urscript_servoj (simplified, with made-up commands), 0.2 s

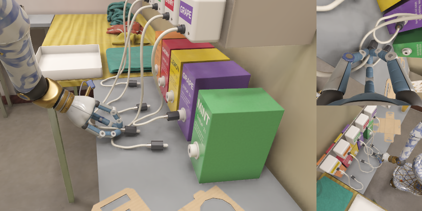R joints 0 57 44 127 38 -68 21, 528 244 31, 80 10 -59, 41 -81 41, 4, tips 0 -9 148, 8 4 145, -10 7 148. Torso joints 517. Camera 603 -339 474, 6 85 -53, 100 -5 4
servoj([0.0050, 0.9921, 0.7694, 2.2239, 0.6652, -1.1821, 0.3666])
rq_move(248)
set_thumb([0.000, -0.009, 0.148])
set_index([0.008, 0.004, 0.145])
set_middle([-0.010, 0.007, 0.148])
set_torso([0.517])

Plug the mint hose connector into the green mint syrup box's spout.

servoj([0.0499, 0.9716, 0.7649, 2.2828, 0.6134, -1.2077, 0.4025])
rq_move(255)
set_thumb([0.000, 0.001, 0.143])
set_index([0.005, 0.002, 0.143])
set_middle([0.002, -0.001, 0.142])
